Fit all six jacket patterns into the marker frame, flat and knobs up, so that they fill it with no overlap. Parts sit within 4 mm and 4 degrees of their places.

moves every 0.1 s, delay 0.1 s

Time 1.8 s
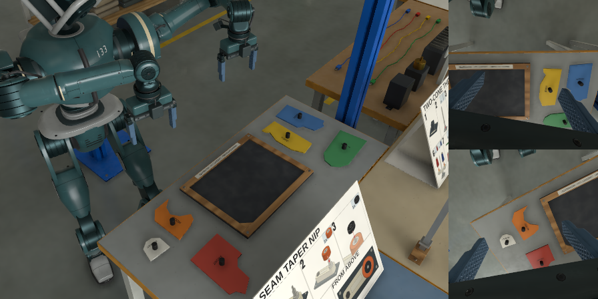C544 R453697466500600500582499557110e383648442 L513699542500600499582500557110e494662613

hold
B501502501
B504506504
B508511508
B512517512
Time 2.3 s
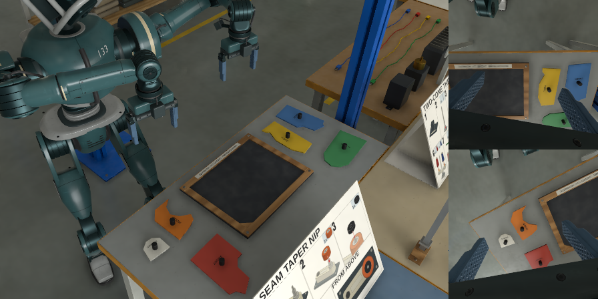C544 R455697467501600500582499558110e384648442 L515699543501600499582500558110e494662613

B515523515
B518528518
B521532521
B523534523
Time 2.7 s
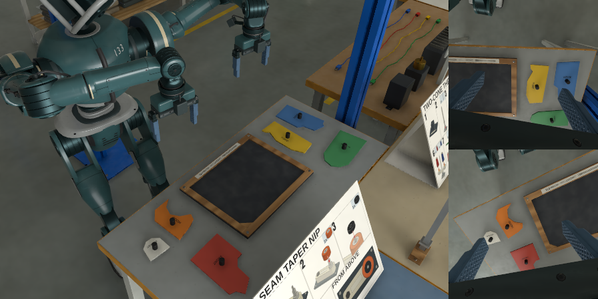C544 R471697471501600500579499562110e399648443 L527699550500600499579500561110e502662618

B524536524
B524537525
B525538526
B524538525
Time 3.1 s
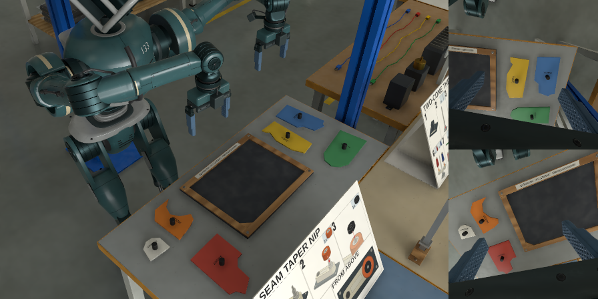C544 R494697478500600500574499567110e424648445 L544699561500600499574500567110e514662627

B524537524
B522534522
B520530521
B517526518
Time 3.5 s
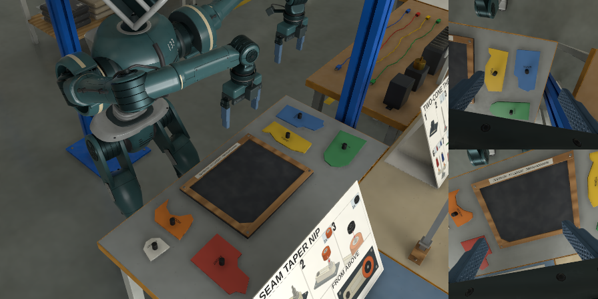C544 R516697487500600500569500572110e449648449 L560699572500600499570500572110e526662637

B514521514
B511515510
B507510507
hold
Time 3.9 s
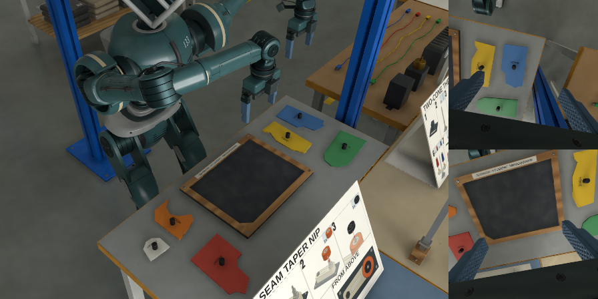C544 R528697492500600500567500575110e464648452 L569699580500600499567500574110e533662643

hold
hold
hold
hold
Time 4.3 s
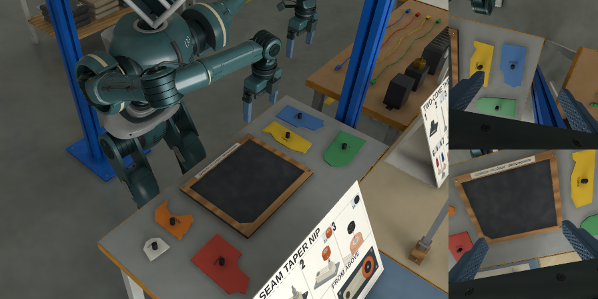C544 R528697492500600500566499575110e465648452 L569699580501600499567500575110e534662644

hold
hold
R492506494500505500460 L501510497500505500460
R484513487500512500460 L503521494500510500460
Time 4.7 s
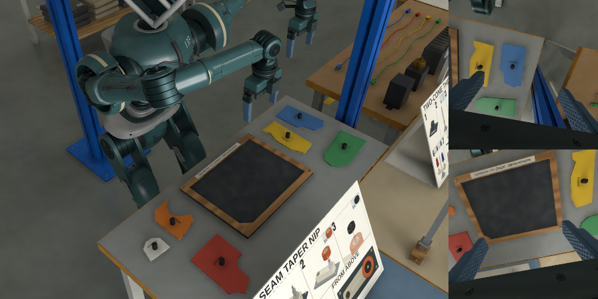C544 R528697492500600500567499574110e465648452 L569699580501600499567500574110e534662644

R475521479500519500460 L504533490500516500460
R469526474500523500460 L505541488500520500460
R463530469500526501460 L506549486500524500460
R460532467500529501460 L507554484500527500460
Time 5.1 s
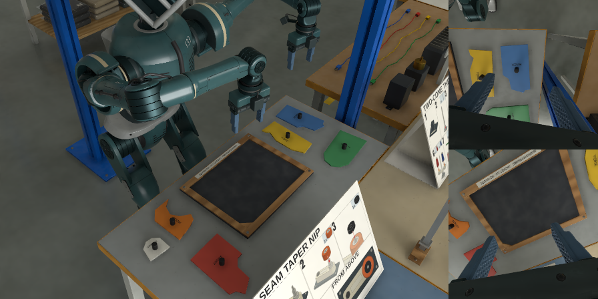C544 R517706483501600500585499553075e457649443 L571714576500600499583500556078e537667643

R458534465500531501465e458508472 L507556483500528500463
R458534466500530500500e456508475 L507554484500526499500
R458533466500530500500e455511478 L507548486500523499500
R458533466500530500500e453514480 L506543488500521499500
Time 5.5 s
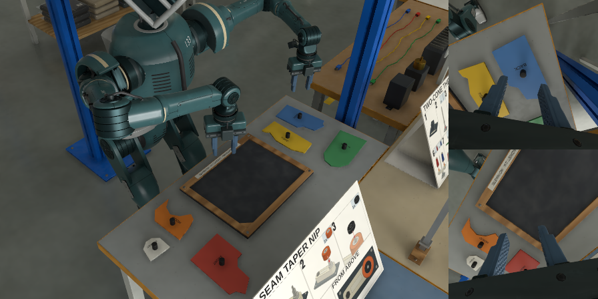C544 R500720469501600500599499513039e440653431 L574737569500600500598500521042e543679639

R458534466500531501500e453517483 L505536490500518500500
R459534466500530501500e452518486 L504529492500515500500
R459534466500530501500e452519490 L503522494500511500500
R460532468500529501500e453519494 L502516495500507499500
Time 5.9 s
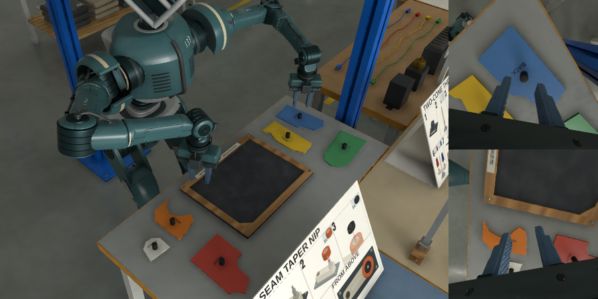C544 R483735455500600501595500469036e420660424 L576751565500600500600500496036e546690635

R464529471500526500500e458517498 L502508497500504499500
R468526474499523500500e462517500
R475524479499518500500e471515501
R481522485500514501500e480515501
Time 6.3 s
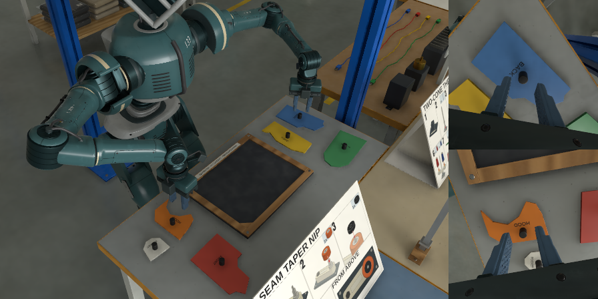C544 R468747443501600500577500437036e402668422 L577754564501600500600499491036e547694633

R489518491500508501500e488515500
R494515496500504500500
R498509498
hold
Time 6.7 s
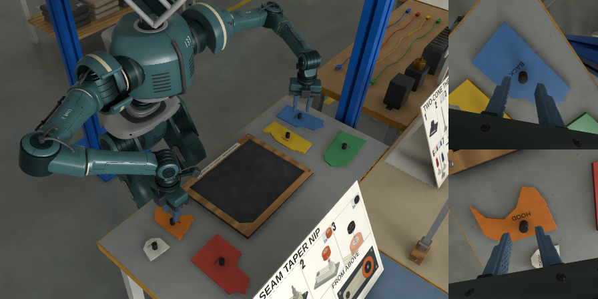C544 R464754440500600501570500429036e396674423 L577754564501600500600499491036e547694633

hold
hold
L500506501
L500512501499500500495
L499516501
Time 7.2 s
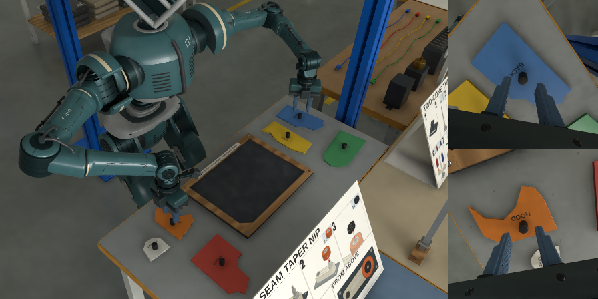C544 R464754440500600500570500429036e395674423 L577756564501600500600499491035e547694633

L500515500499500500495
L500513500
L500510500
hold
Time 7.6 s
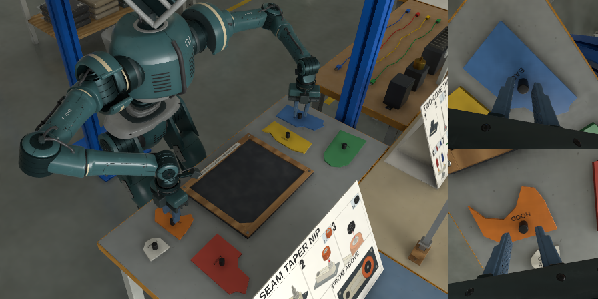C544 R464754440500600500570500429036e395674423 L577761565501600499600499491027e547695633

hold
L500500500
L500500500500499500474
hold
hold
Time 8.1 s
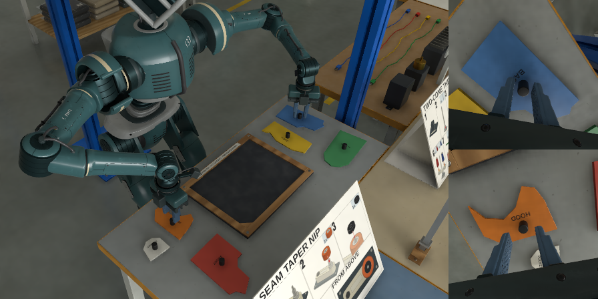C544 R464754440500600500570500429036e395674423 L577762565501600499600499491022e547696633

hold
L500497500
L500491500
L500483500
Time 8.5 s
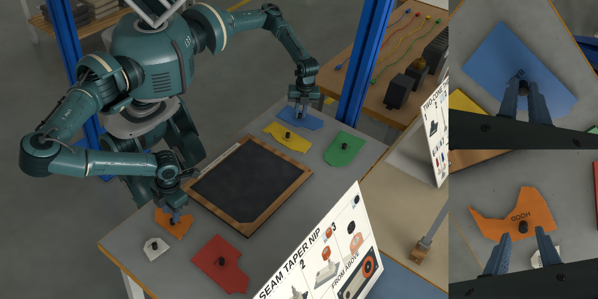C544 R464754440500600500570500429036e395674423 L577762565501600499600499492015e547695633

L500477500
L501479500
L500489500
hold
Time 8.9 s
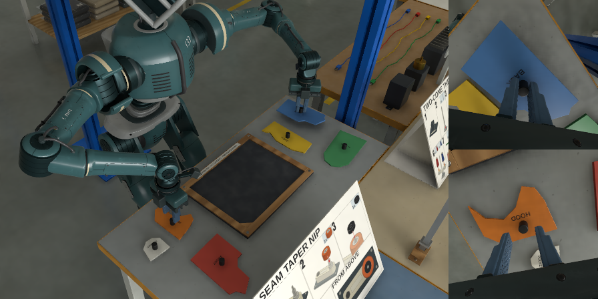C544 R464754440500600500570500429036e395674423 L577754565501600499600499492015e547692634

hold
hold
L496493495500501500500
L491487487
L481488475500501501500
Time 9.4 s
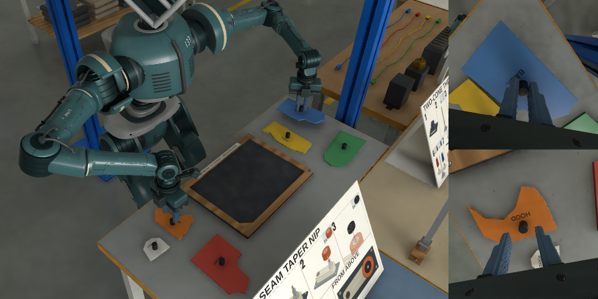C544 R464754440500600500570500429036e395674423 L576753564501600499600499491015e547693634

R500500500 L473495465499501501500
L466500456498502500500
L463500451498502500500
L461500450498502501500
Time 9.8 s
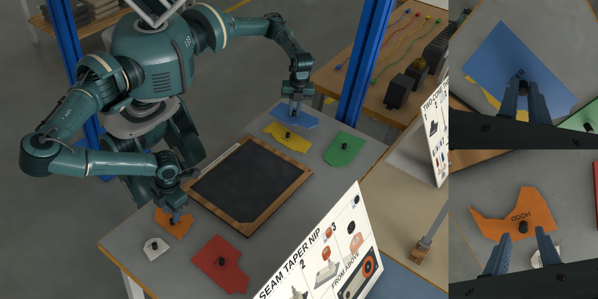C544 R464754440500600500570500429036e396674423 L568750553500600498599500490015e550704625

L462499450498502501500e513523451
L462500451498502501500e514510451
L463499453498502501500e514502451
L466500457498502501500e510500453
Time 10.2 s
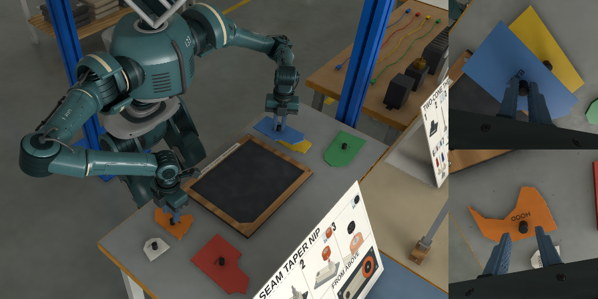C544 R464754440500600500570500429036e396674423 L550750530499600495599500487015e556714605

L471501462498502500500e508496459
L476507470e504498467
L482512478499501500500e499505477
L490515487499501501500
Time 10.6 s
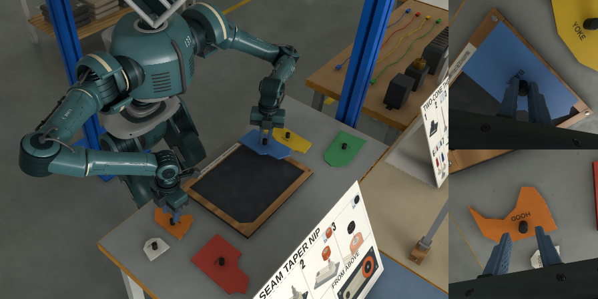C544 R464754440500600500570500429036e396674423 L537751514499600494599500484015e559714587

L495514494
L499509499
hold
hold
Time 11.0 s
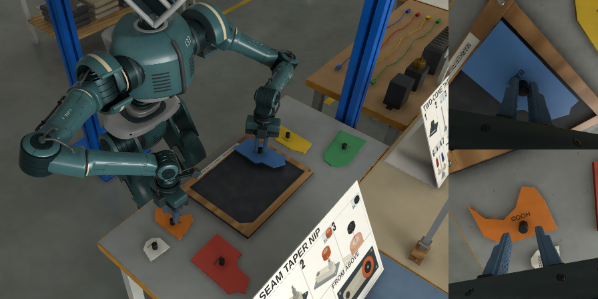C544 R464754440500600500570500429036e396674423 L535756510498600493599501483015e558717584

hold
R500503500 L500502500
R500505500 L500504501
R500507500 L500505501
R501507500 L501504501
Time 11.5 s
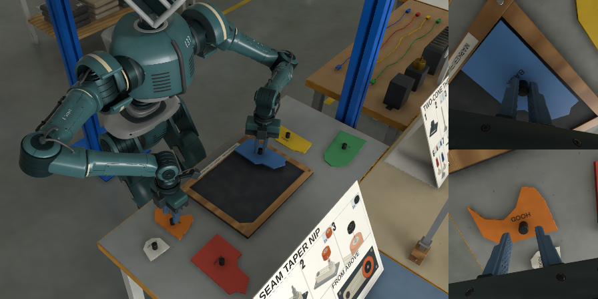C544 R464755440500600501570500429036e396674423 L535757510498600493599501483015e557717585

R501508500 L501502502
R501508500 L500501504
R500508501 L500501503501500499500
R500507501500500500496 L500502502503500499500
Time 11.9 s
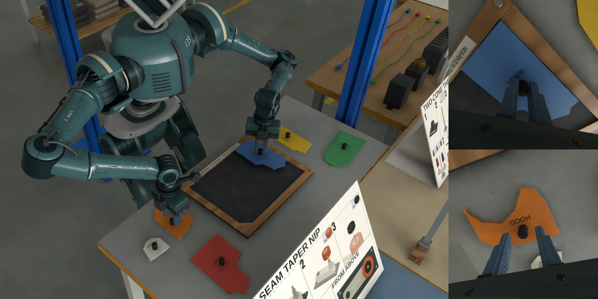C544 R464758440500600500570500429036e397675422 L535759511498600493599501483015e557717586

R500507500 L500504501505500499500
R500506500499500500494 L500504500505500499500
R500504500 L500504500
R500502500500500500500 L500502500502500499500
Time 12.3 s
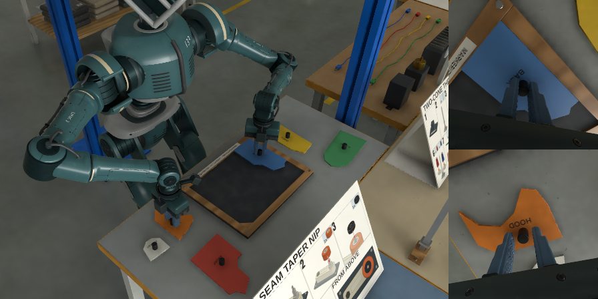C544 R464761440500600500570500429026e398676422 L535760511499600498599500483015e557718583

hold
hold
hold
R500500500500500500474 L501501500500500500511
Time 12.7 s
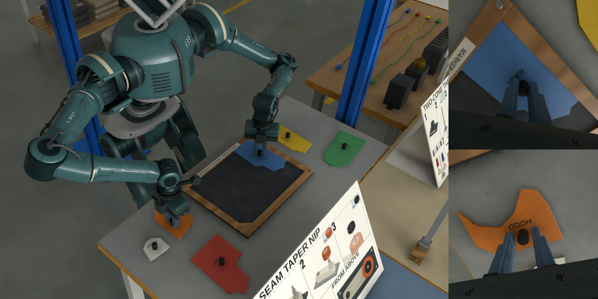C544 R464762440500600500570500429026e398677422 L535760511500600499599500483015e557718582

hold
hold
hold
hold
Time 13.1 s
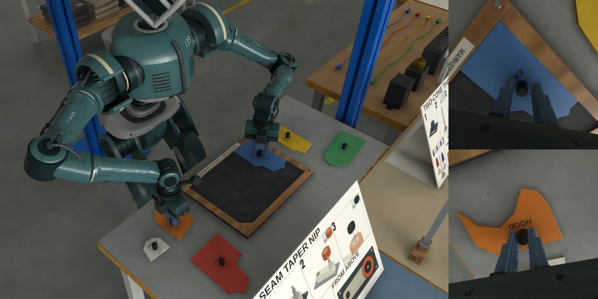C544 R464762440500600500570500429015e398677422 L535761511500600499599500484026e557718582

hold
R500497500 L499496500500500500510
R500491500 L499490500
R500483500 L500483500e505491497
R500477501 L501479500e508483496
R500480500 L500482500e508483497
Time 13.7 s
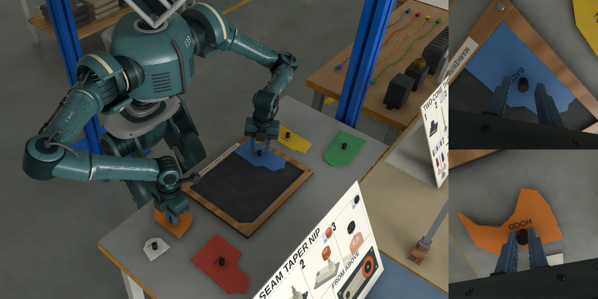C544 R464758440500600500570500429015e397676422 L535757511500600499599500484036e558716582

R500490500 L500490500
hold
hold
hold
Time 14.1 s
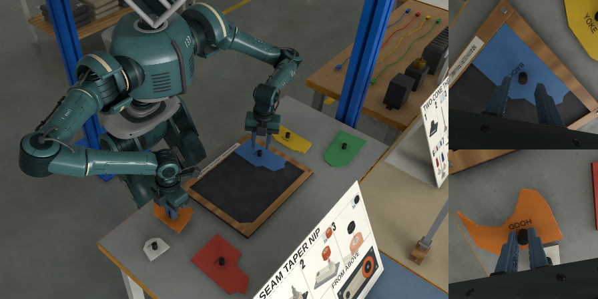C544 R464753440500600500570500429015e395674423 L535752511500600499599500484036e560712581

R506492501500497500500 L505496505
R513486503501492500500 L512493510500501500500
R524488505501484500500 L521494519500503500500
R533496507502476501500 L528498526500503501500
